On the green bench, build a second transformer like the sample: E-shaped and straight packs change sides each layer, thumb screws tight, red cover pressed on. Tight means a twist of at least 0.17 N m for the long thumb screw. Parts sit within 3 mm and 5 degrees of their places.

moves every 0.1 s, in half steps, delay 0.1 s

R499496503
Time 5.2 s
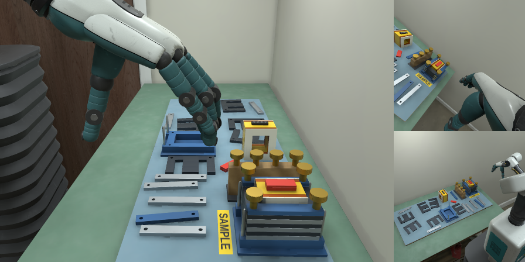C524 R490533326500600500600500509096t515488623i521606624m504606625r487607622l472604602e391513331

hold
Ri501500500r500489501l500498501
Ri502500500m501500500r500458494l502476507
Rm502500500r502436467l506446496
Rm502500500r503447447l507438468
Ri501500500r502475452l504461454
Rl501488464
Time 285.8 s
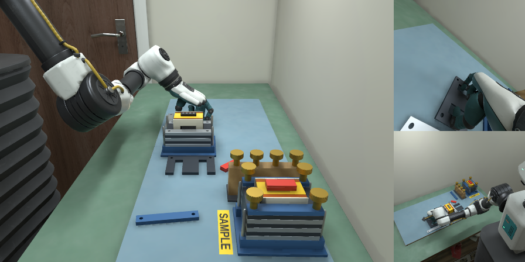C524 R498596478500600500600500497027t516518607i516576609m506544565r490542558l478541553e447552401

Rm500500506r500499504l500501503
R498494501t500501499i500499499m500500506l501499505
Rm500500505
Rm500499504r500500502
R499492503500498500500r500500502l500500501
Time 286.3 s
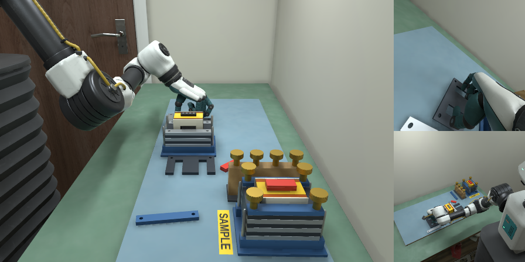C524 R498593478500600500600500497025t516519606i516575608m506544572r490541562l478540557e449551401

R502482506500494500500r500500502l500500501
R506476511500484500500r500500502
R516482520502470499500r500500502
R524488532502454499500l501500501
R534492541502442499500
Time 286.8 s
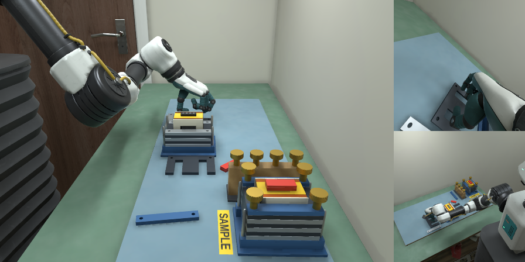C524 R500590480500600501599500512024t516519606i516575608m506543574r490541565l478540559e453548399

R539492548502436499500
R541494549503432501500l500499500
R544492550503430501500
R547492549503430501500
R550490550503432501500
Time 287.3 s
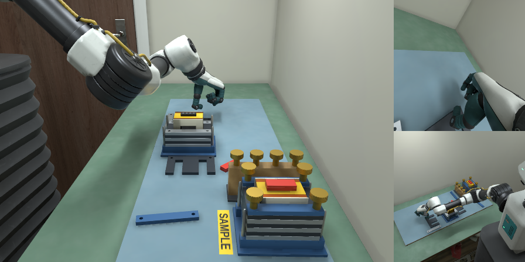C524 R510589492499600501578501563024t516519606i516575608m506543574r490541566l478539559e464538398

R551490545503436501500
R550492539503438501500
R549492525503442501500
R550492509503444501500
R540490481503442501500
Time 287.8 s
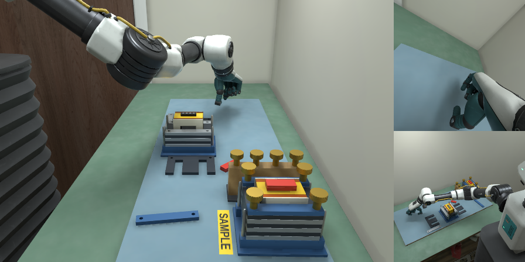C524 R523588501496600501536501593024t516519606i516575608m506543574r490541566l478539559e471532410

R520490450503436501500
R501490425503432501500
R488488415501430502500
R479488412501432502500
R474488411499432503500
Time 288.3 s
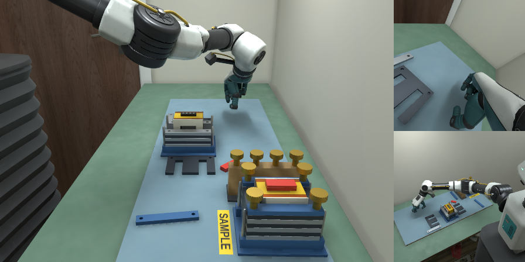C524 R527587487495600499482500598024t516519606i516575608m506543574r490541566l478539559e478521411

R473492418499440503500
R475492430499448503500
R481494447497464503500
hold
R492496490
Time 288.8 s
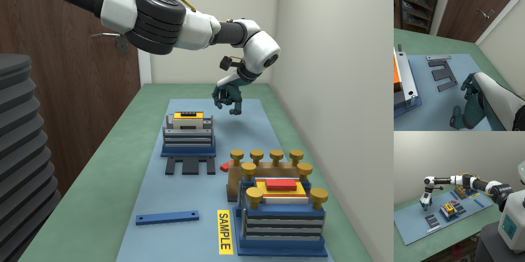C524 R522586470494600497443499582024t516519606i516575608m506543574r490541566l478539559e481514407

hold
R495496498500500500500
hold
hold
hold
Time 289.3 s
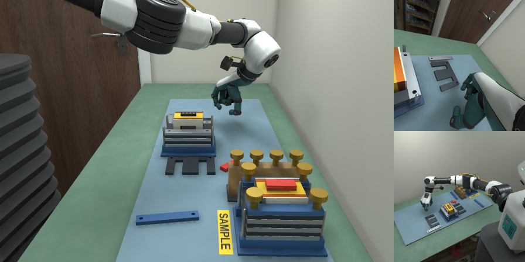C524 R522586470494600497442499582024t516519606i516575608m506543574r490541566l478539559e481514407

hold
R495496498
hold
R495496498
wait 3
B498500505
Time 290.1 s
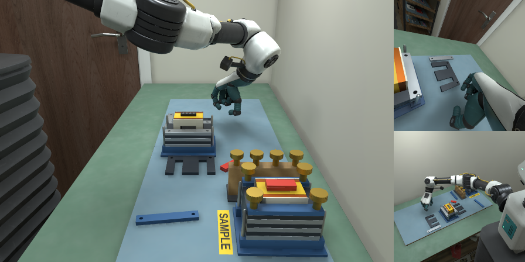C524 R521586470494600497442499582024t516519606i516575608m506543574r490541566l478539559e481514406

B494499519
B488497537
B484497549
B483497550
B486497541
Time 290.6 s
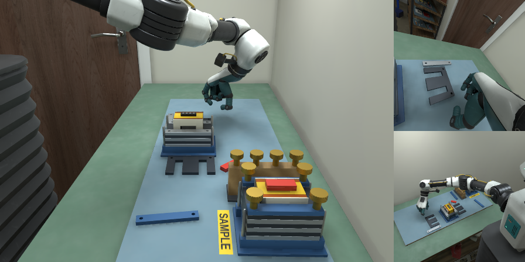C524 R514586483494600496433499575024t516519606i516575608m506543574r490541566l478539559e482514413

B492498523
hold
hold
hold
hold
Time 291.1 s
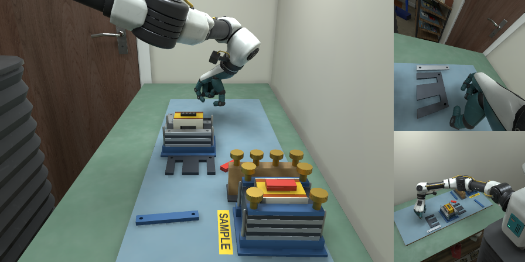C524 R510586489495600496429499571024t516519606i516575608m506543574r490541566l478539559e482514419

hold
R494496496500498500500
R488500490500486500500
R479504484500472500500
R471508474500458500500
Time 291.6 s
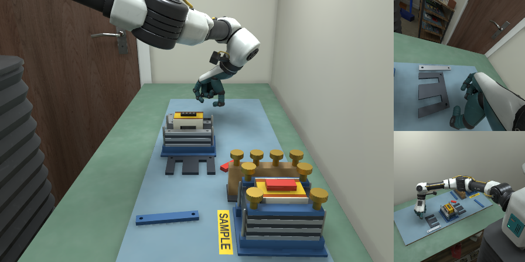C524 R509586487495600495425499566024t516519606i516575608m506543574r490541566l478539559e482514419

R465510468497448499500
R461514463497442499500
R460514466498440501500
R462512467498444501500
R468510471498452501500
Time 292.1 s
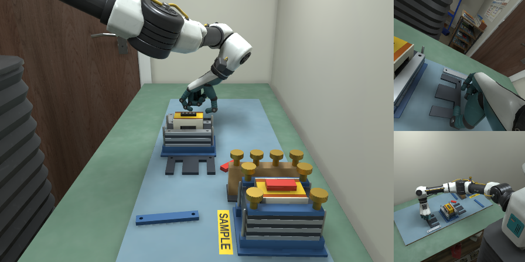C524 R501590480498600493404500526024t516519606i516575608m506543574r490541566l478539559e479519421

R477514478497464499500
R484516486498478501500
R489510493
hold
hold
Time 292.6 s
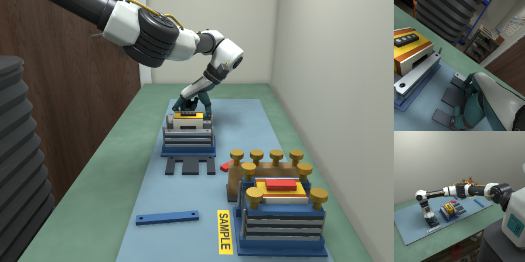C524 R497594476499600492400499504024t516519606i516575608m506543574r490541566l478539559e476524423

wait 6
R500496500
hold
hold
hold
R498506501499500498500
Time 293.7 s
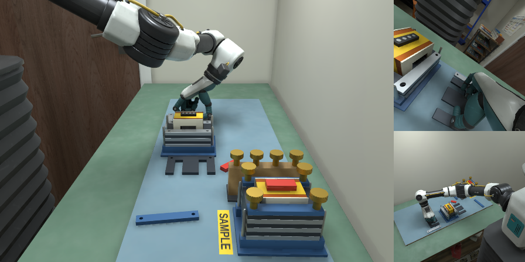C524 R498594476499600492400499505024t516519606i516575608m506543574r490541566l478539559e476524423

R496516501
R496522501
R498520501
R497512499
Rt500505501i501494500
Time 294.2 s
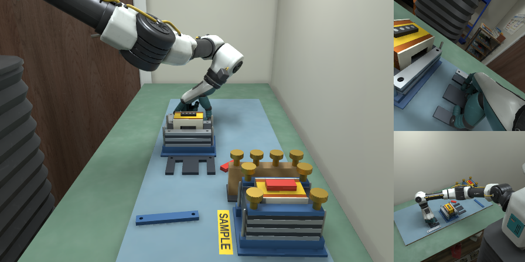C524 R498598477500600491400500505024t517520606i516575608m506543574r490541566l478539559e474527426

Rt500506501i500498500
R495508498t500507499i501493498m500500498r500500499l501501499
Rt500502500i501497499m500500497r500500497l501501498
Rt500501500
Rt500501500l500500498
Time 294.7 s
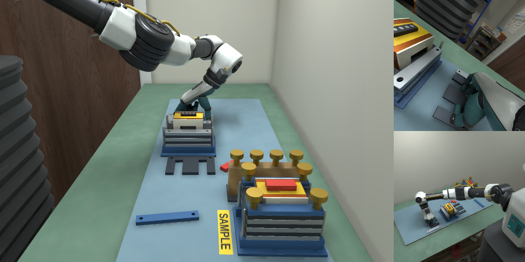C524 R498598477501600491400501504019t517523605i517572607m506543572r490541564l479540558e474527426

R497506497t499503500i500496499m500500499
Rt500503500
hold
hold
Rt500504500i501494499m500500499r500500499
hold
Rt500506499i501493498r500501499l500500499
hold
Rt500507499i501492498m500501499r500501499l500501499
hold
Rt500508499i501490497m500501498r500500499l500501499
Rt500509499r500500499
Rt501510498i502489496r500500498
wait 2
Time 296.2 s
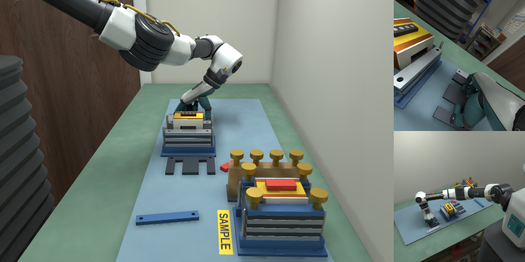C524 R498598477501600491400501504020t517523605i517572607m506544567r490541559l479541554e474527426

Rt501512497i502487495m500500498l501500499
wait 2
Rt501514497i503485495m500500499r499501499l500500499
hold
Rt501515496i503484494m500500499r499501498l500501498
hold
R496504495t500516495i502483493m500500499
R497490497
R496472499t500517494i502482492m500501499r500501499
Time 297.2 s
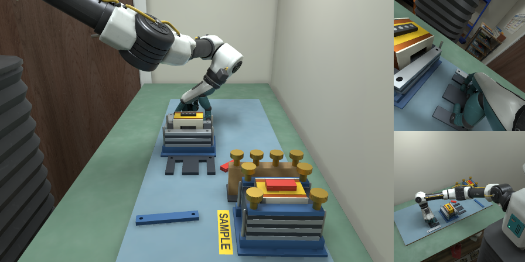C524 R498598477500600491400501505019t518523606i518572608m506544565r490542557l478542552e474527426

R496444508500498500500
R495422515
R492410520500496500500
R492410520
R496420518t501518493m500500499l500500499
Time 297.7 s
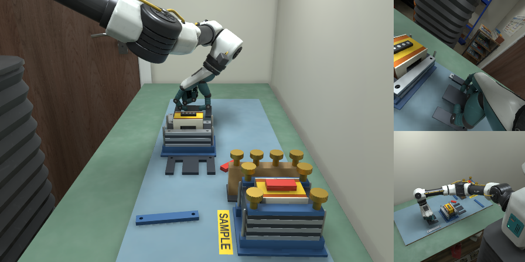C524 R498586480500600491400501503020t517523607i517571608m506545564r490543556l478542552e478521423

R497434516500498500500
R497458510
hold
hold
R497494497
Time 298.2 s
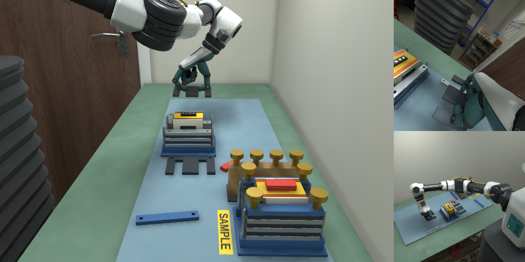C524 R497573483501600491400501502020t517523607i517571608m506545563r490543556l478542551e480516424

hold
hold
B496500500
B483500500
B468501500
B458501499
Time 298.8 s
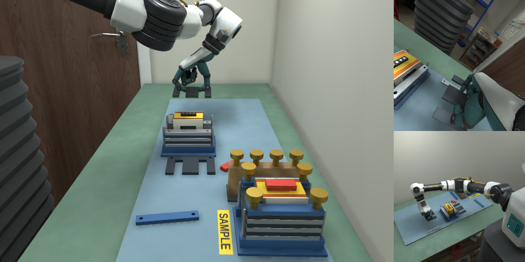C524 R497574482500600490400501502020t517523607i517571608m506545563r490543556l478542551e480515421

B458501499
B467501499
B483500499
hold
hold
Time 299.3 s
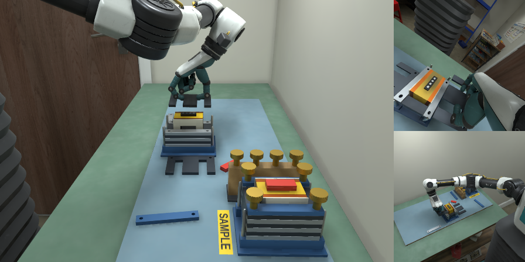C524 R496572459501600492400501502020t517523607i517571608m506545563r490543556l478542551e479516403

hold
hold
hold
hold
hold
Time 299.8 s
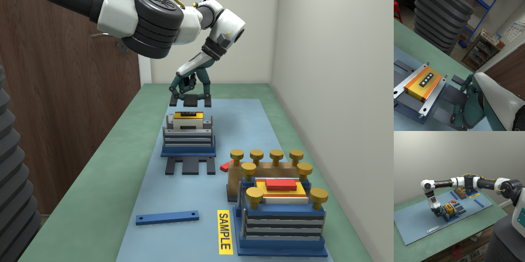C524 R497573463500600491400501502020t517523607i517571608m506545563r490543556l478542551e480515403

hold
hold
Rt502519492i503483492
R497496497
R497510497
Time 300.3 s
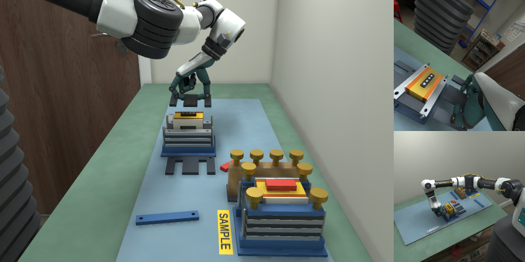C524 R497573462500600491400501502020t517523607i517571608m506545563r490543556l478542551e480515403

R497526497
R495534498
R495530498
R496516499
R497502499
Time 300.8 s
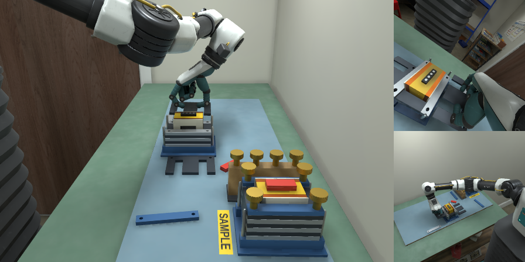C524 R496580462500600491400500502020t517523607i517571608m506545563r490543556l478542551e477520405

hold
hold
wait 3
R496494495498496494500
R495494493495496491500
R494494489495496493500
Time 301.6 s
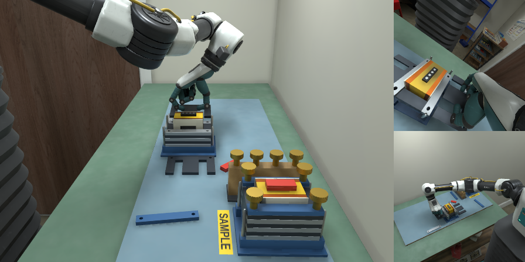C524 R497581462503599490400503501020t517523607i517571608m506545563r490543556l478542551e477521405

R493496488
R497498491
R498500494
R497502499
R497502499
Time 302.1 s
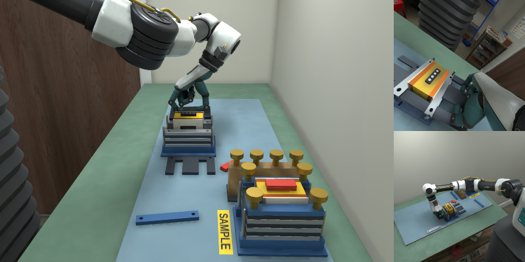C524 R496582460505599489400504500020t517523607i517571608m506545563r490543556l478542551e477520403

hold
hold
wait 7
R497494497
hold
hold
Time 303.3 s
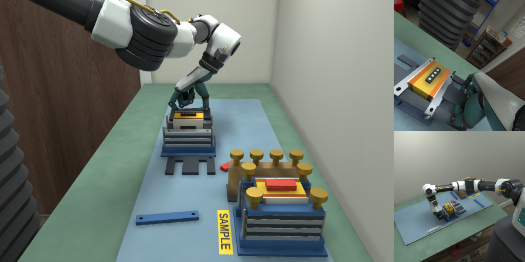C524 R496583460504599489400504500020t517523607i517571608m506545563r490543556l478542551e477521404

hold
R497494497
R496494495498502501500
R497492492498504501500
R497492491
R496494489
R497494491
R496494489
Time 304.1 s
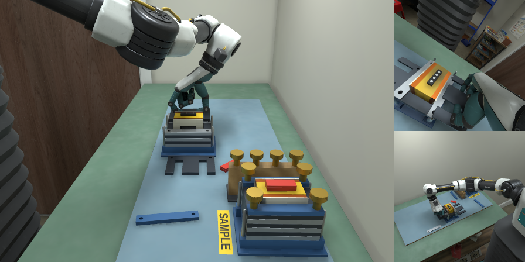C524 R496583459504599487400504501020t517523607i517571608m506545563r490543556l478542551e478520402

R497494491
R498494488
R498494488
R497492486
R497494486
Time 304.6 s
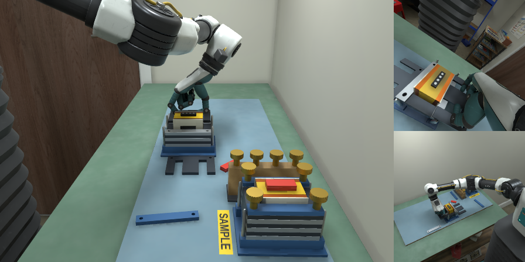C524 R496583456504599488400504501020t517523607i517571608m506545563r490543556l478542551e479518399

R498494488
R498494488
R496494489
R497494486
R495494487
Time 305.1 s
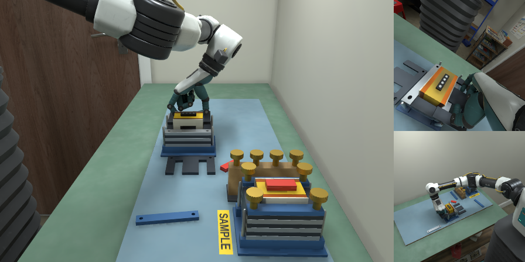C524 R496583454504599487400504501020t517523607i517571608m506545563r490543556l478542551e481515396

R497494486
R498492488
R498494488
R496494489
R496494489
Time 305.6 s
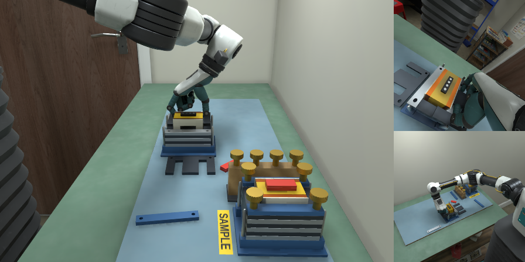C524 R496583451504599488400504501020t517523607i517571608m506545563r490543556l478542551e483511394

R497494491
R497498492
R499500496
R497502499
R497502499
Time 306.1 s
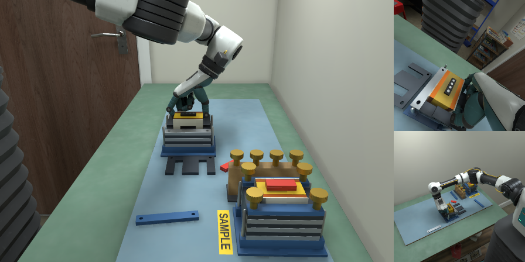C524 R496583449504599488400504501020t517523607i517571608m506545563r490543556l478542551e483509392

R497494499
hold
hold
hold
hold
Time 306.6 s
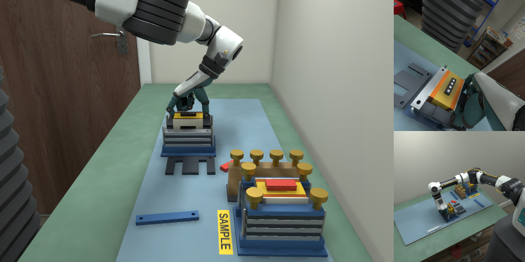C524 R496583449504599488400504501020t517523607i517571608m506545563r490543556l478542551e483509392

hold
R497496497t501512495i502490496
Rt500502499i500498499
Rt500498500i500502500
R497496499t500497500i500503500
hold
Rm500499502r500499501l500499501
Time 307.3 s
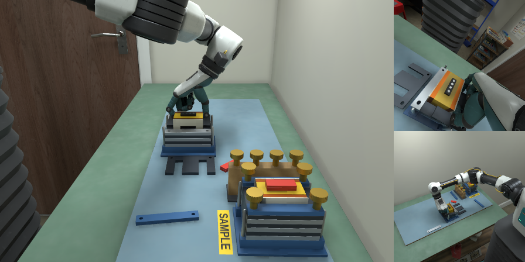C524 R496583449504599488400504501022t518522607i517572608m506545563r490543556l478542551e483508392

R497494499t499499500m500499505r500500503
R497486499m500500506r500499504l501498505
R498480507m500500506r500499503l501499504
R499486526501500504500m500500506r500498506
R499494545502502506500m500499505l501499504
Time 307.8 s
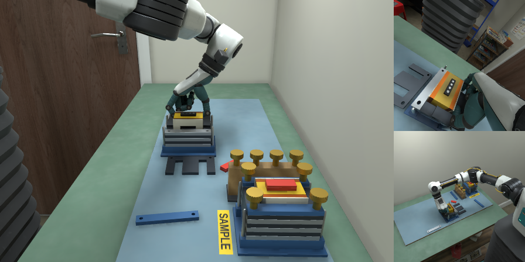C524 R496582449504599488400504501024t517520607i517574608m506545569r490542560l478540555e484507392

R496498555502502506500i500499500r500499504l501499504
R497500550501502504500r500500502
R496510531m500500501r500500502
R496518512
R497522503
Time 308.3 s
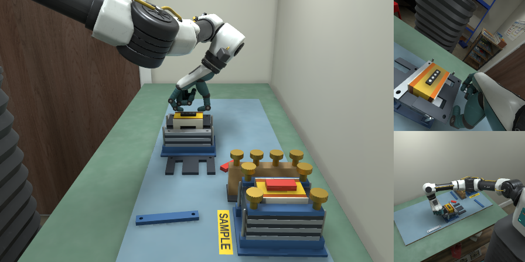C524 R496582460499599489400499503023t517520607i517573608m506544574r490541565l479539559e477520404

R497518497
R496510484
R496502472
R498496465
R498494467t500501499
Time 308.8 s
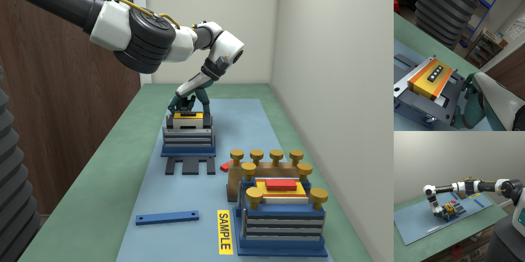C524 R496587459500599489400500502023t516520607i517573608m506544574r490541566l479539559e476522403

R497494475
R496496484
R498496488i500501500
R497496491
hold
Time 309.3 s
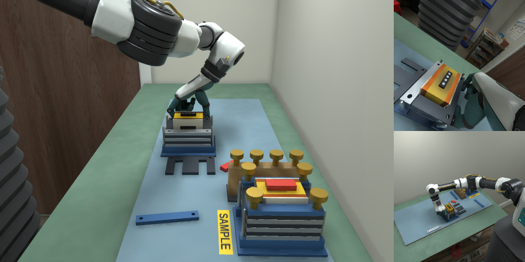C524 R496587453500599489400500503022t516521606i517573608m506544574r490541566l479539559e479517397

hold
R497496497t501499500
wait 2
R498490507502500499500t502500501i500500499
R500484517t502500501
R497484516
Rt499500500
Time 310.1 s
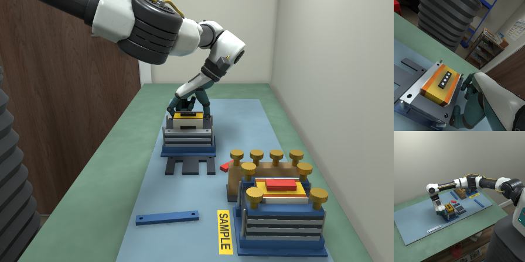C524 R496585454500599490400500503023t517520607i517574607m506544574r490541566l479539559e479517398

Ri500500501
hold
hold
R489490506502498499500t501505500i501495500
R478486516504498501500
R457502535506500500500t500501500i500499500
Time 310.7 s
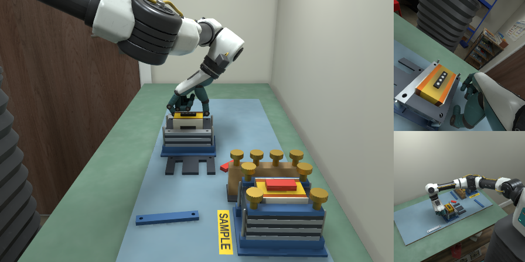C524 R495584456500600491400500502020t517522607i517572608m506544574r490541566l479539559e479517398

R437524550511500500500t500504498i500496498m500500499r500500499l500501499
R428536558513500500500t500502500i500499500m499500500r500499500l500500501
R434534554511500500500t500504498i501494498m500500499r500500499l500500499
R452532539508500499500t500500501i500500501m500500501r500500501l500500501
R468528524t500504499i500495499m500500499r500500499l500500499
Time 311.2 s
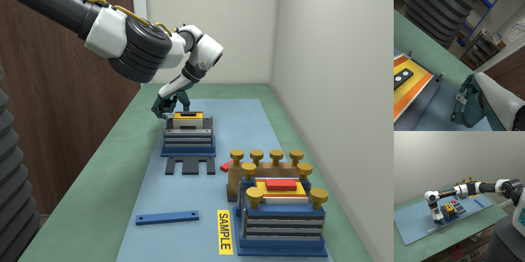C524 R481591469500600498400500502013t517527606i518567607m506544574r490540566l479539559e474526401

R483516511t500498501i499502501m500500501r500500501l500500501
R492504503502500499500
Rt500497501
R499496498
hold
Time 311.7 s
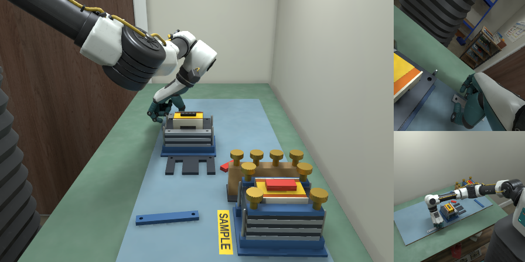C524 R478594471500600500400500502015t517525606i517568607m506544574r490540567l478539560e470531403

Rr500500499
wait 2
R497506499
R497514499
R497520499
R497516499
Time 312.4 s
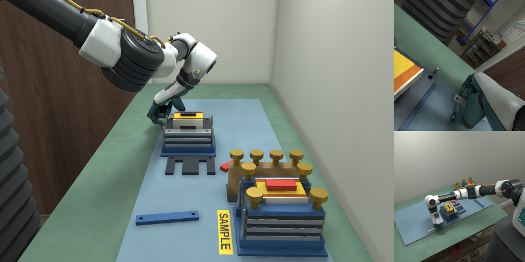C524 R478596471500600500400500502015t517525607i517568607m506544574r490540566l478539560e470532404

R497510499
hold
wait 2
Rt501505500i501495500
hold
hold
